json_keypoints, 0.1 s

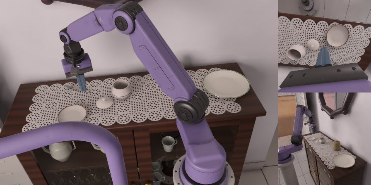R 479 230 124, 0 0 -100, 0 100 0, 0. Camera -377 272 771, 73 -22 -65, -35 -93 -8
{"arm": {"points": [478.9, 230.3, 244.4, 479.0, 220.1, 124.4, 479.1, 240.1, 124.4]}}

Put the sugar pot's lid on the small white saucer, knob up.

{"arm": {"points": [482.1, 213.5, 231.2, 482.2, 187.6, 111.3, 482.2, 238.6, 111.2]}}
